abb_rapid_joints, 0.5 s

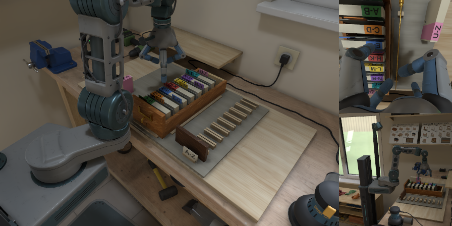R joints 29 -38 2 105 1 73 -31, 534 -33 160, 1 0 -100, 78 62 0, 143, tips 0 -81 158, 21 0 124, 0 81 158, -21 0 124. Torso joints 576. Base. Camera -105 -494 604, 63 42 -65, 57 -82 2
MoveAbsJ [29.1,-37.8,2.1,104.5,1.0,73.0,-30.8], vmax, fine, tool0;
g_MoveTo 142.6;
Set_thumb [0.0,-80.7,157.9];
Set_index [20.8,0.0,124.2];
Set_middle [0.0,80.8,157.9];
Set_ring [-20.7,0.0,123.9];
Set_torso [576.3];
Set_base [0.0,0.0,0.0];

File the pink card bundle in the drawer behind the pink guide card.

MoveAbsJ [16.0,-39.8,-12.0,123.3,-0.4,68.9,19.4], vmax, fine, tool0;
g_MoveTo 142.4;
Set_thumb [0.0,-81.1,157.9];
Set_index [20.8,0.0,124.8];
Set_middle [0.0,81.7,158.1];
Set_ring [-20.8,0.0,124.8];
